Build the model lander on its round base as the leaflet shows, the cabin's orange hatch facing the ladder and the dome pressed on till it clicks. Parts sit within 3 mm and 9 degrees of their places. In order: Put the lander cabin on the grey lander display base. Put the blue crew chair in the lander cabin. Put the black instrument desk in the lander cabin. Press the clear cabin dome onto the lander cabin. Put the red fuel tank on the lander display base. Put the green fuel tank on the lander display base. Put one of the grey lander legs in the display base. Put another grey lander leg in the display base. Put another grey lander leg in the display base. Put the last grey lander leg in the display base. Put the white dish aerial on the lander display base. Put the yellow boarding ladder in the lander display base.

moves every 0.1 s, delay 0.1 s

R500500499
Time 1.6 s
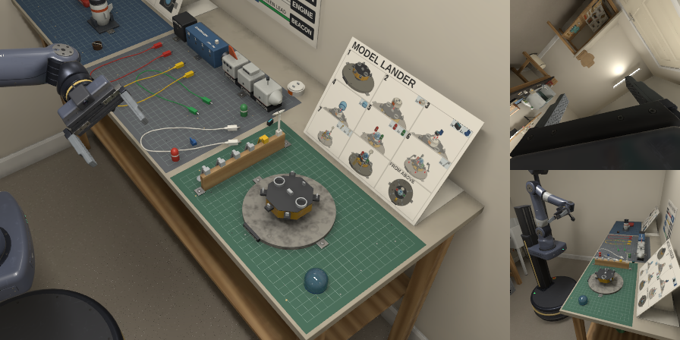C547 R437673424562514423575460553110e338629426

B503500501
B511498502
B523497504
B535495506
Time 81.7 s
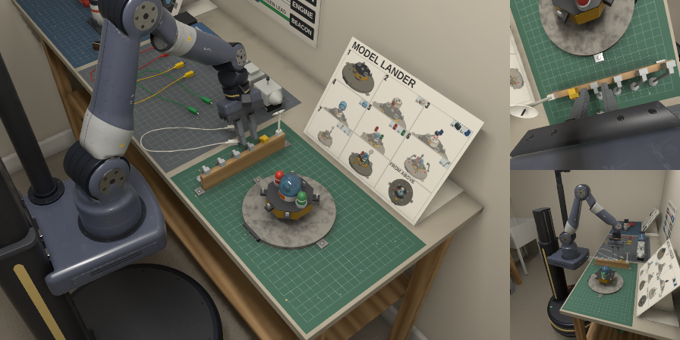C547 R493754506521594473421500438025e440639481

R502510496
hold
hold
hold
hold
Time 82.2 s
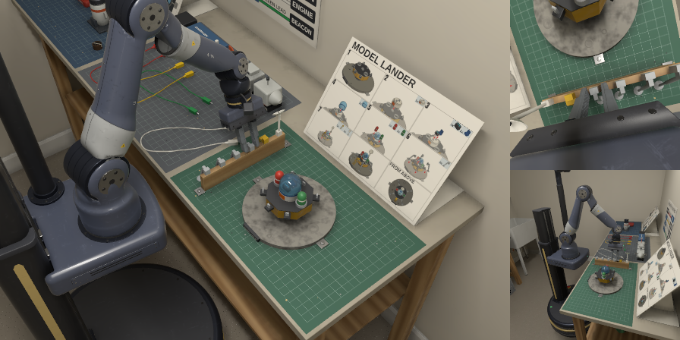C547 R494757506521594473421500438025e441639482

hold
R501499499500499499500
R502499499500499499475
hold
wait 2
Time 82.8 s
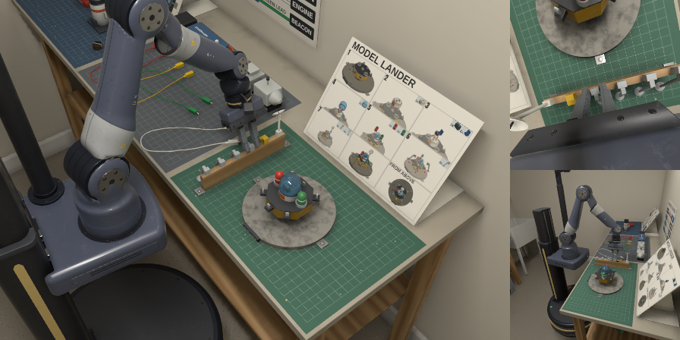C547 R494757506522594473422500437015e441639482

hold
hold
R500490499
R500479499
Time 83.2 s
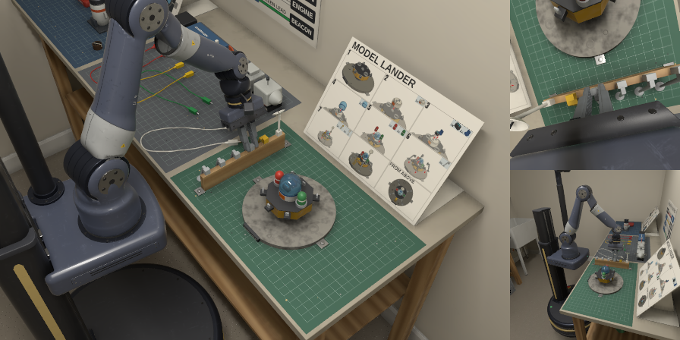C547 R494756506522594473422500437014e440639481

R500469499
R499462499
R499453499
R500448497500498500500
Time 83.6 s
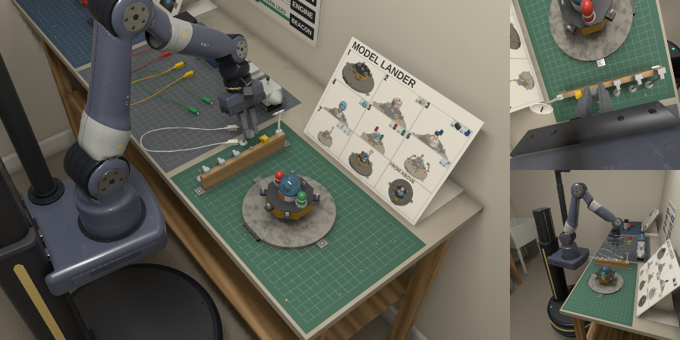C547 R494740506522594473422501437014e433634474

R503449487500493500500
R505457475501487501500
R507473462501479502500
R508489452501473502500
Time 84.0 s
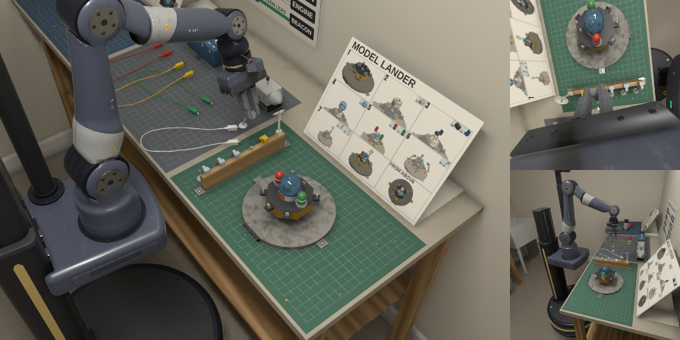C547 R496721496526594479436500423014e421630461

R509507450500472500500
R509520452500473499500
R508533459499477499500
R506542465499480499500
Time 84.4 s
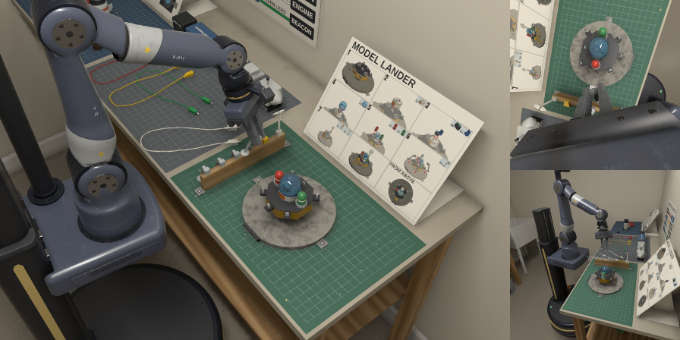C547 R501729476531595491470501405014e416629455

R505544473499484499500
R504541479499488499500
R502534487499493499500
R500524495500497499500
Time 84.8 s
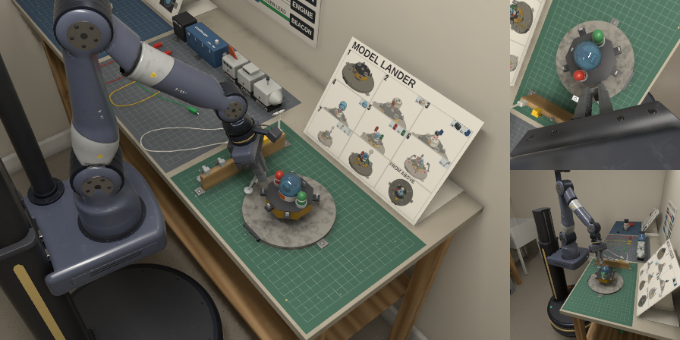C547 R503746467534594496488500401014e426630456

R499512499
hold
R500500500
R500500500
hold
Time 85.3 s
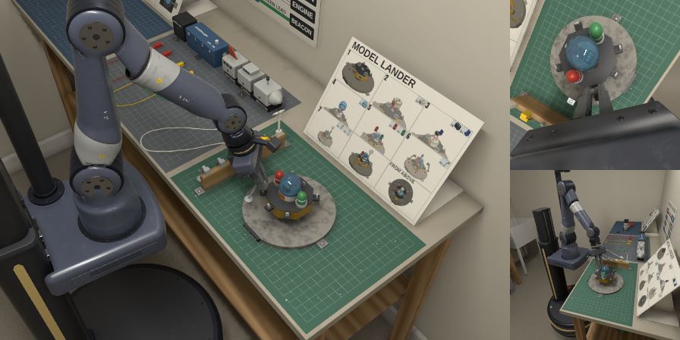C547 R503750467534594496489500401014e429631457

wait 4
R500501500
R500503500
R499505500
R499506500
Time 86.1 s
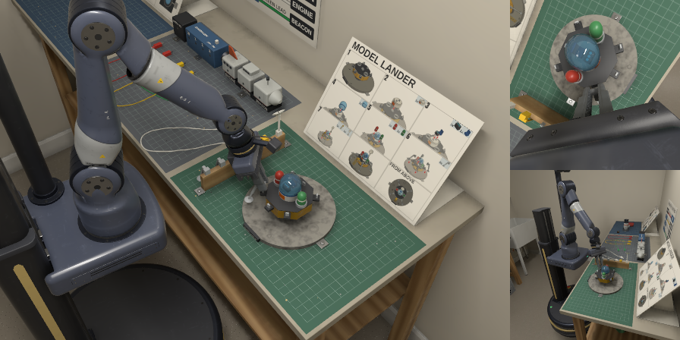C547 R503751467534594496489500401014e430631457

R500505500
R500505500
R500506500
R500506500
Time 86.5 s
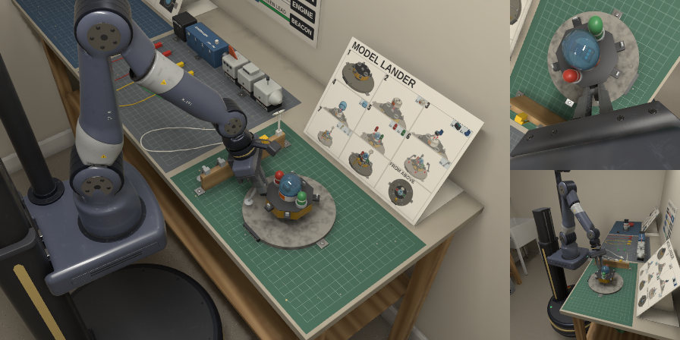C547 R503753467534594496489500401014e432632458

R500505500
R500505500
R500507500
R500500500
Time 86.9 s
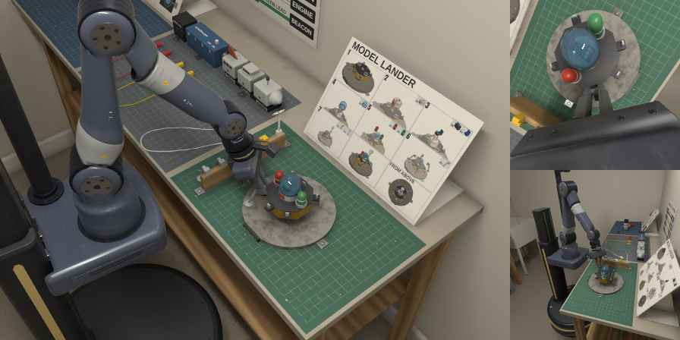C547 R503754467535594496489500401014e433632458

hold
hold
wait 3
R500500499500500500510
R500500499500500500507
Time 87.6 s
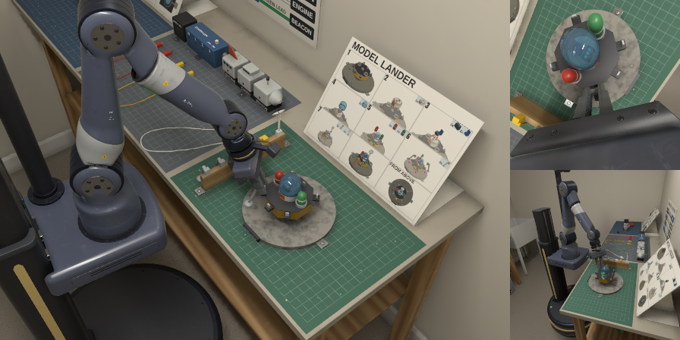C547 R503754467534594496489500401014e433632458

hold
hold
R499496500
R495487501
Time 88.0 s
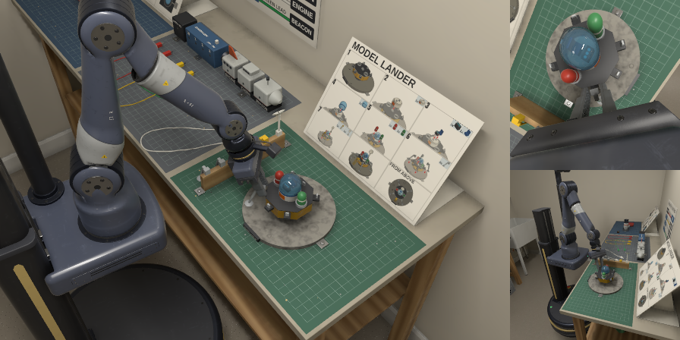C547 R502753467534594496489500401021e433632458

R490478505500502500500
R485476515501509501500
R482481526501517502500
R480490537500524502500
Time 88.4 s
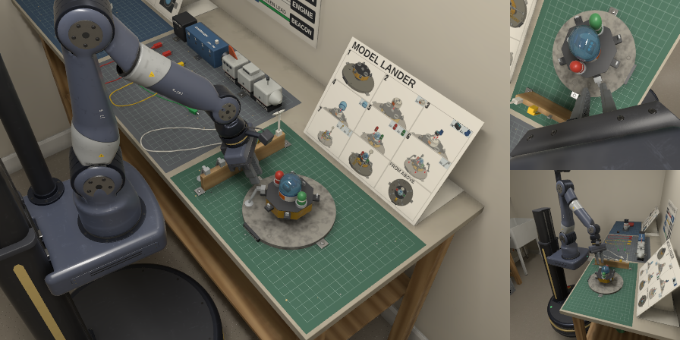C547 R495744475532594491471500404021e422630457

R480498544500528502505
R479502547500530501500
R479504547499531500500
R483509540499528499500
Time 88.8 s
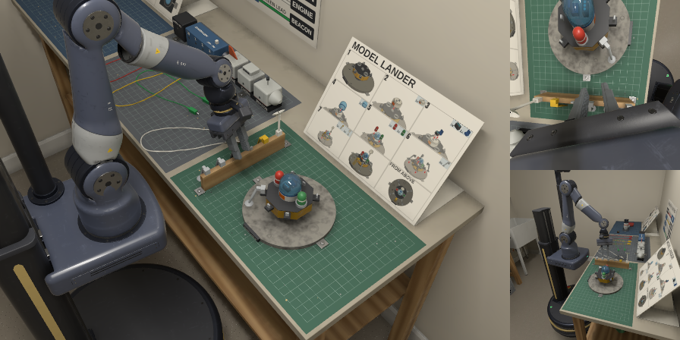C547 R487744492525594479436500423026e426631465

R488515531499522499500
R495521514500513500500
R501524499
R504522493
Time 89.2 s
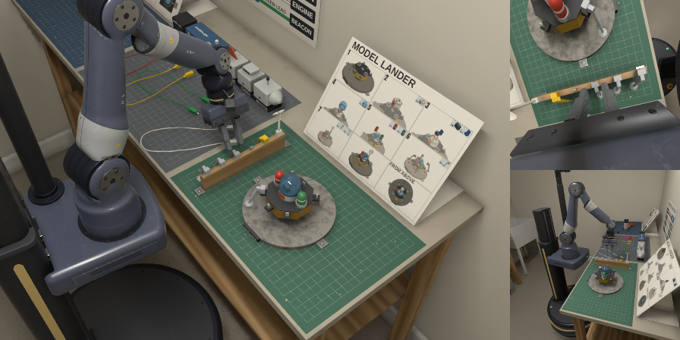C547 R484753500521594473421500438026e433635475

R504516495
R502509497
hold
hold
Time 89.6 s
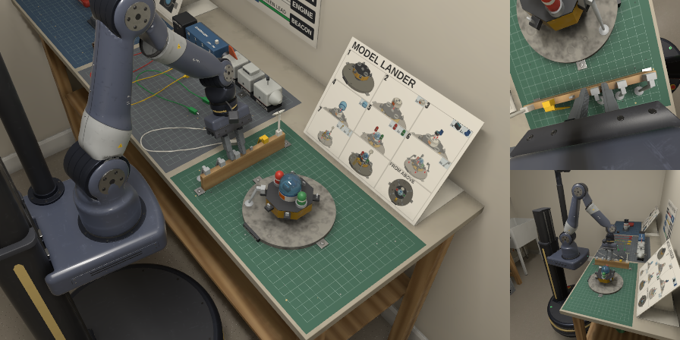C547 R485757498521594473422500438026e436636477

hold
hold
hold
hold
R500499499500500500474
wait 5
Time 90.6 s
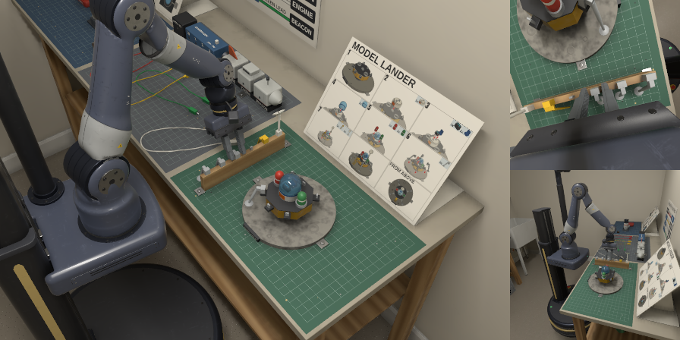C547 R485757498521594473422500438019e436636477

hold
hold
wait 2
R500490500
R500480500
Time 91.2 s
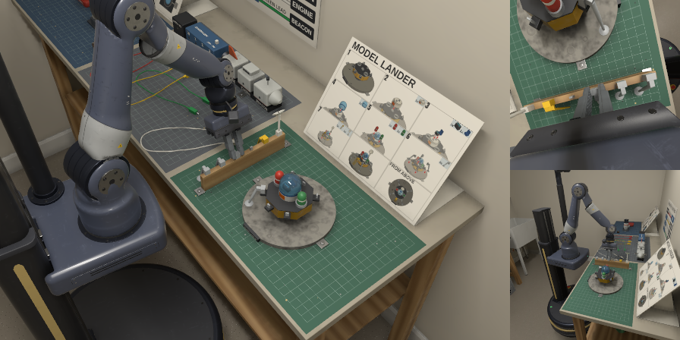C547 R485757498521594473422500438014e435636476

R500469500
R499463499
R500454499
R502448498500501500500
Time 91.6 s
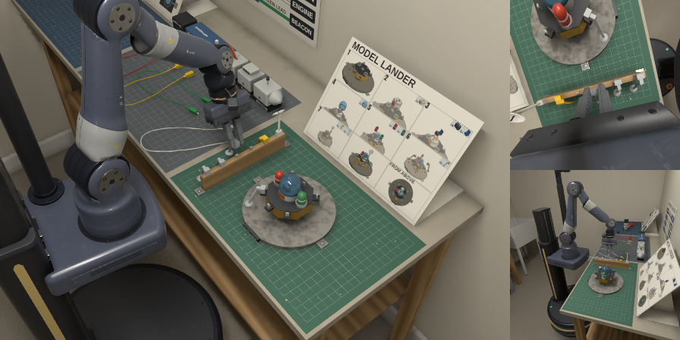C547 R485743498521594474422500438014e426632468

R511449493501507500500
R521456488501514501500
R534472481501521501500
R542491477501526501500
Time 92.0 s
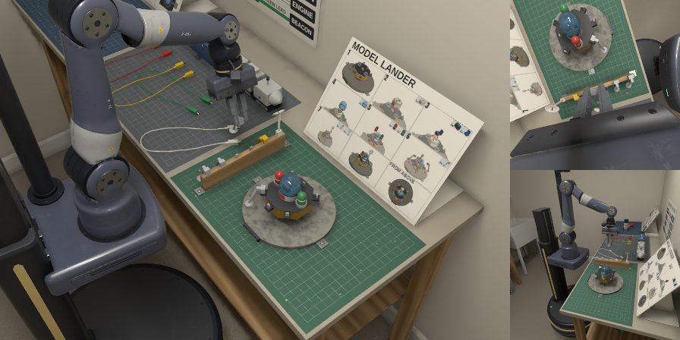C547 R491722495517595473414500449014e424631463

R546508475500529501500
R542522477499527500500
R537534480499524499500
R530541483499520499500
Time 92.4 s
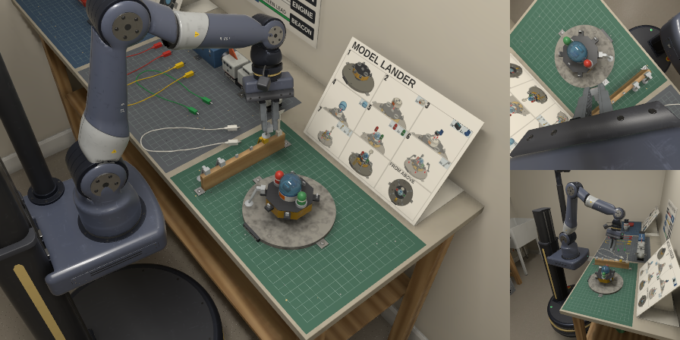C547 R510727486503595469401499488014e443637469

R524544486499515500500
R519543489499512500500
R510533494499507499500
R504524497499503499500
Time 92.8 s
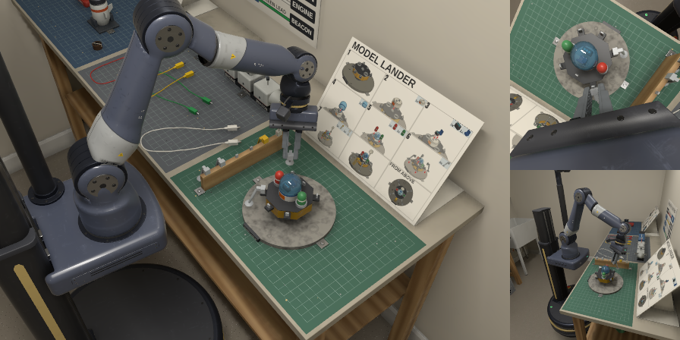C547 R520745481496594467400499510014e458645473

R500512499
hold
hold
hold
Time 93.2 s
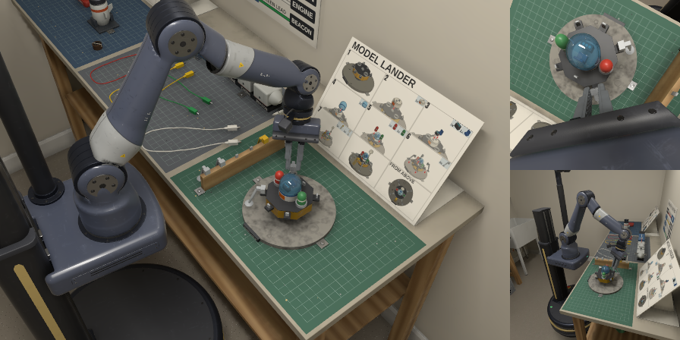C547 R521750481496594467401500511014e459646473

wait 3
R500501499
R500503499
R499504499500500499500
R499505499
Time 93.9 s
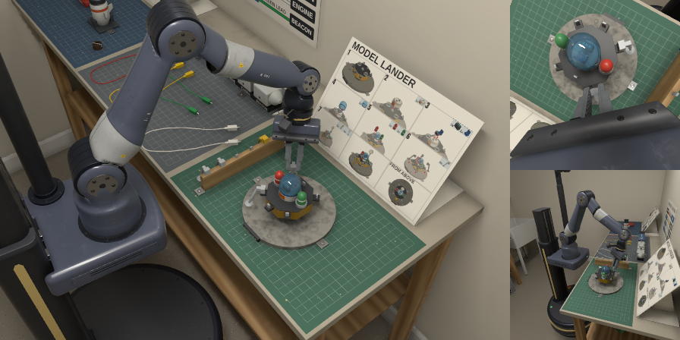C547 R521751481496594467401500511014e460646473

R499505500
R500505500
R500505500
R499505500
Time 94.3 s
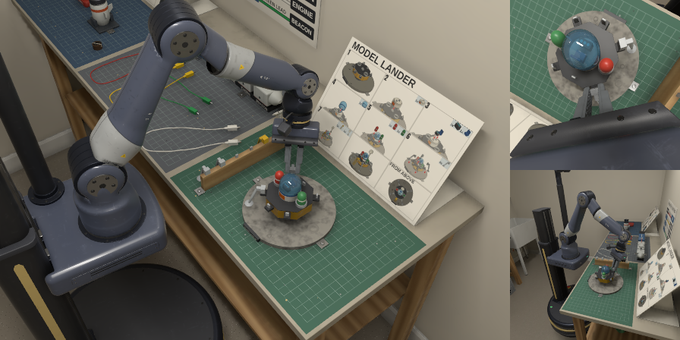C547 R521753481497594467401500511014e461647474

R499505500
R499505500
R499508499
R500500500
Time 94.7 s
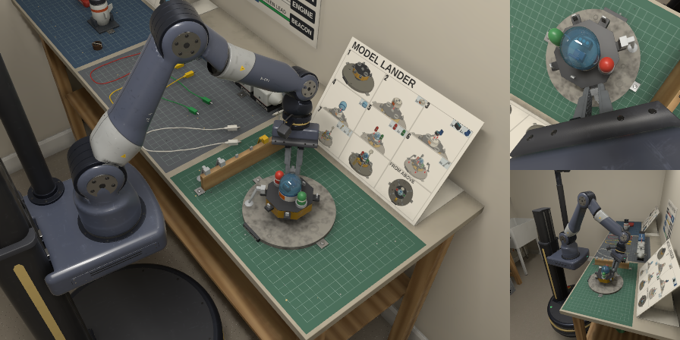C547 R521754481497594467401501511014e461647474

hold
hold
hold
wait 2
R499500500501500500510
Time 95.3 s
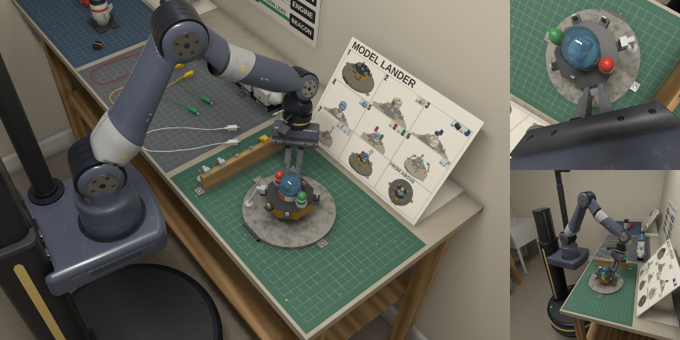C547 R521754481497594467401500511014e461647474

R499500500501500500507
hold
hold
R500497500
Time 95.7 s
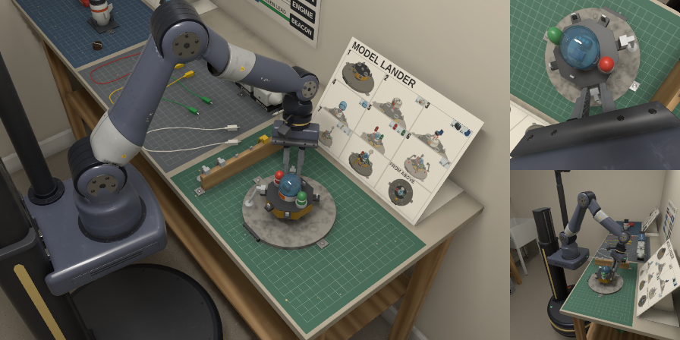C547 R520754481497594467401500511021e461647474

R500488503
R498479507500499500500
R488475511500494500500
R475478513501488500500
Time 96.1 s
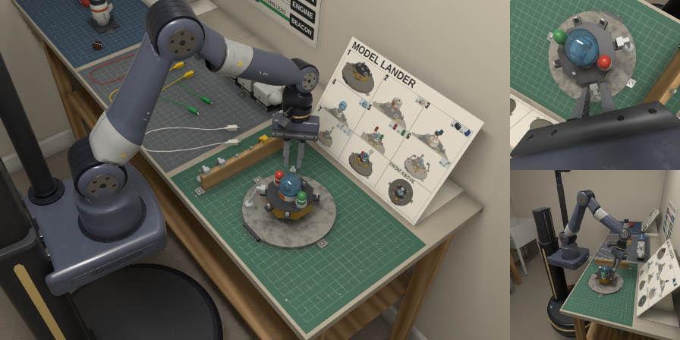C547 R519747484498594467400500507021e457644474

R461487512502482500500
R452496512501477500505
R447500512500475500500
R447501512500475500500
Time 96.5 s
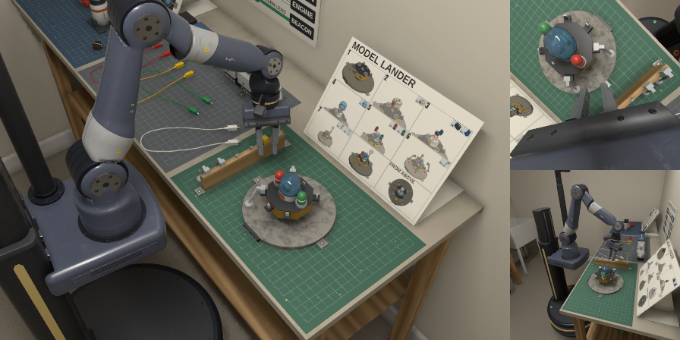C547 R499744489508595469403501475026e439636471

R447501511500475500500
R448502511499476500500
R459508507499480500500
R472516503499485500500
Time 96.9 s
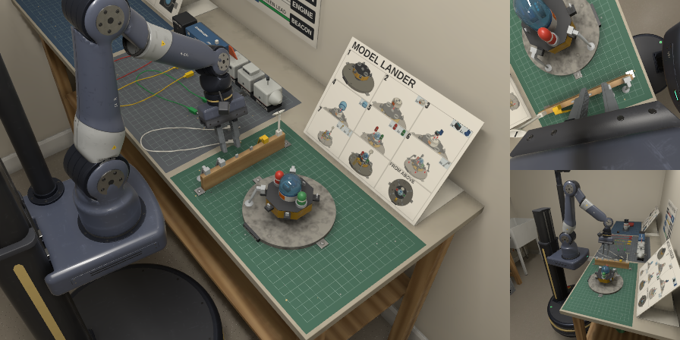C547 R478746493520594473418501443026e424631467

R487521498499492500500
R499522495
R504520494
R504515495
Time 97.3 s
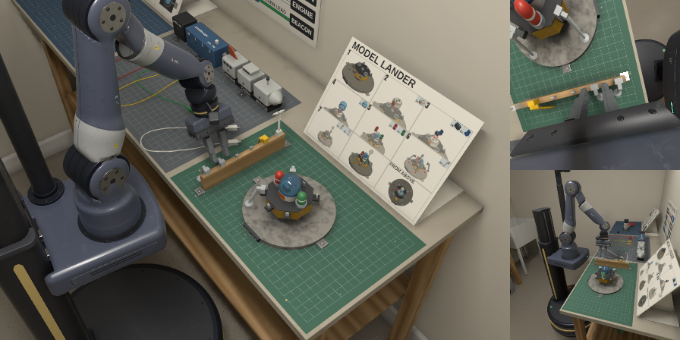C547 R475755492522594473422500437026e428632471

R502508497
hold
hold
hold
hold
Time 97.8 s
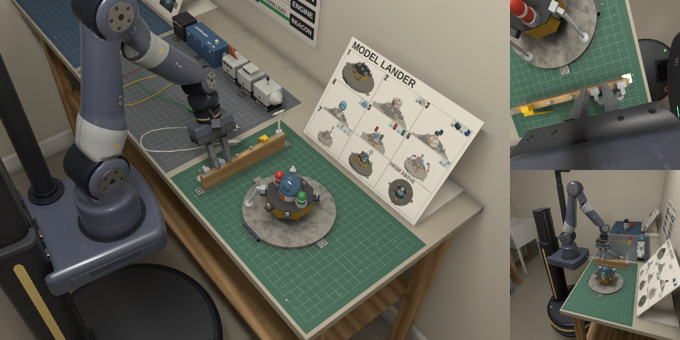C547 R476757491522594473422500437026e429633472

hold
R500500499500500500474
hold
hold
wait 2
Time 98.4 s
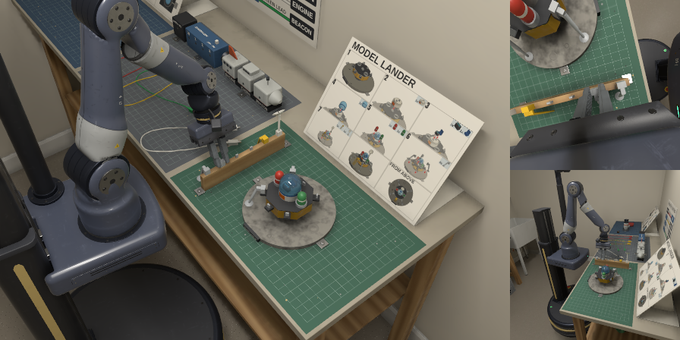C547 R476757491522594473422500437014e429633472

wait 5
R500500499
hold
hold
R500490499
R500478499
R500466499
R500458499
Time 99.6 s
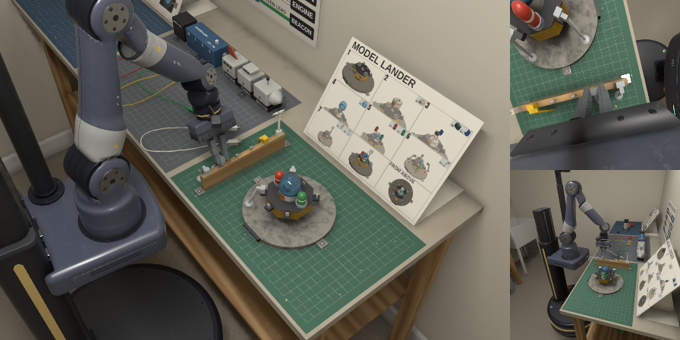C547 R476751491522594473422500437014e424631466

R502449498500497501500
R505446495500493503500
R510454488501484506500
R516467482502475508500
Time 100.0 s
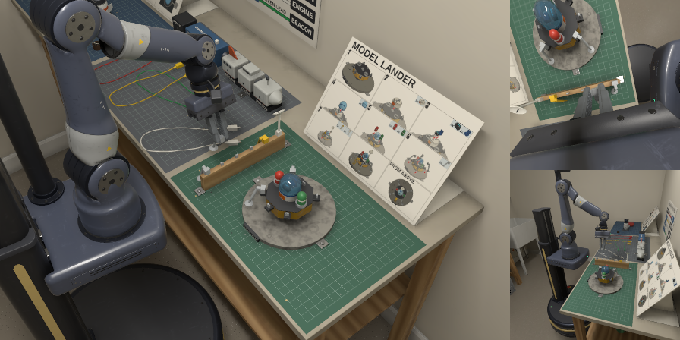C547 R477729489521595476427499431014e412629454

R519479479502470508500
R520487479502468507500
R519494480502469506500
R519498480502468506500
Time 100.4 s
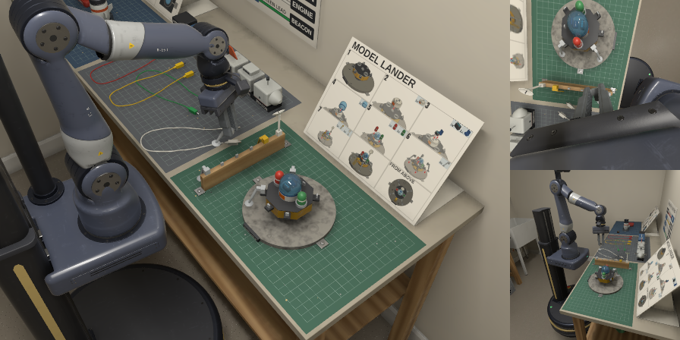C547 R485721481518598487464495407014e408629451

R519500479503468505500
R519500479503468503500
R518500480503468502500
R519500480504468501500
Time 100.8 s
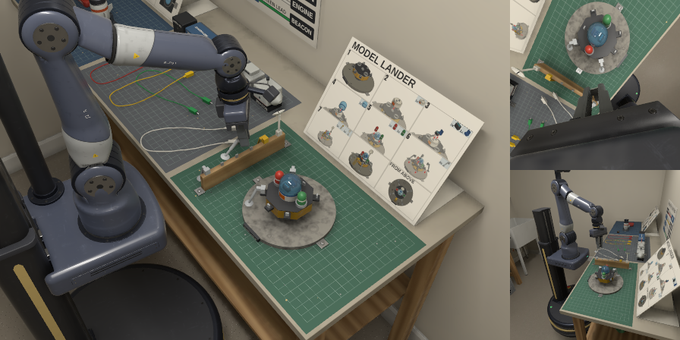C547 R493721473514599499511498401014e412629453

R519499479504468500500
R518500479504468499500
R518500480504468499500
R519500480504468498500
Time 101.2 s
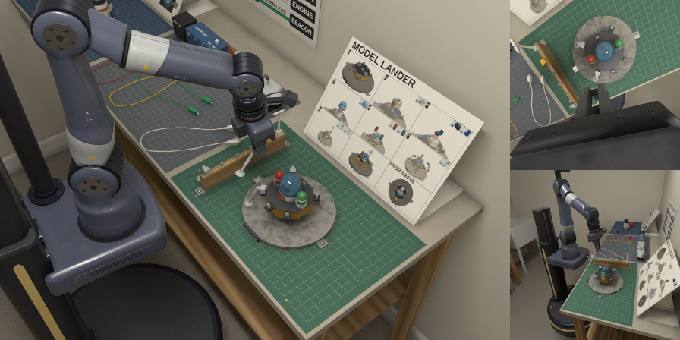C547 R502721464511599512556504417014e420629453

R519501479505468496500
R518503479505469495500
R518507479505468495500
R518512481505470494500
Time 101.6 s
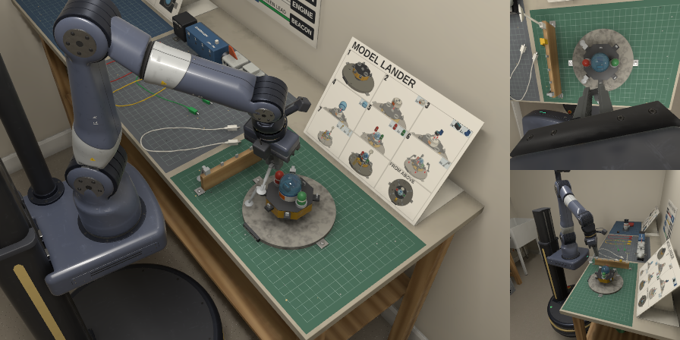C547 R511722454506597525590505458014e432631450

R516524483505473494500
R513537485504477494500
R507546491502487496500
R501549497
